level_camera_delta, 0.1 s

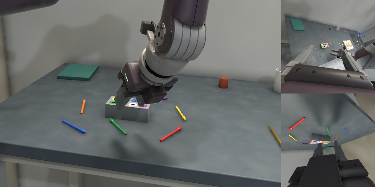R -10 256 641, -33 72 61, -88 0 -48, 38. L -289 -31 659, 72 53 45, 68 -42 -60, 94. Camera 341, 1 35 94, 100 -4 0

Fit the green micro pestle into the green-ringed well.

R497510502500500500490 L500500500500500500500
